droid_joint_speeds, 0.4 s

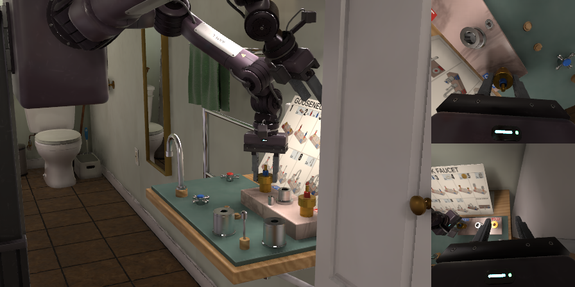R joints 130 67 -123 126 -60 -17 -39, 533 -257 348, 63 4 -77, 5 -100 0, 53. L joints 92 -6 -135 55 -51 26 -150, 568 7 92, 0 -1 -100, -76 65 0, 41. Torso joints 881. Base. Camera -127 -1214 522, 40 89 -23, 91 -41 -1

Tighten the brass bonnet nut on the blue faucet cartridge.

[0.00, 0.00, 0.00, 0.00, 0.00, 0.00, 0.00, 0.52, 0.12, -0.09, -0.29, 0.10, 0.30, 0.17, -0.82, 0.73, 0.000, 0.000, 0.000, 0.000]
